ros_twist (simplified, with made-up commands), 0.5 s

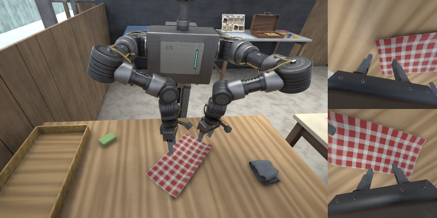R 471 -30 84, 18 14 -97, 97 -19 15, 54. L 382 138 63, -6 -5 -100, 56 -83 1, 56. Base. Camera 966 -69 683, -79 -1 -61, -4 100 3

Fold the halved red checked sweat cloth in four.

right_twist: {linear: {x: -0.174, y: 0.137, z: -0.028}, angular: {x: 0.11, y: 0.16, z: -0.62}}
right_gripper: {position: 0.054}
left_twist: {linear: {x: 0.029, y: 0.051, z: -0.006}, angular: {x: -0.13, y: 0.10, z: 0.58}}
left_gripper: {position: 0.056}
cmd_vel: {linear: {x: 0.000, y: 0.000}, angular: {z: 0.000}}
